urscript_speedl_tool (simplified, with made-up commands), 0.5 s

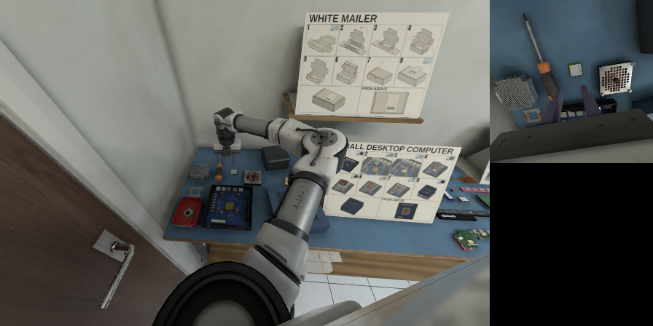R -73 530 535, 0 100 0, 100 0 1, 35. Base. Head -16 45. Camera 622, 0 71 71, 100 0 0

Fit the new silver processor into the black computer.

speedl(in_tool([0.030, 0.021, 0.079, 0.01, -0.01, 0.08]), a=5)
rq_move(174)
set_base([0.000, 0.000, 0.000])
set_head([0.00, 0.00])
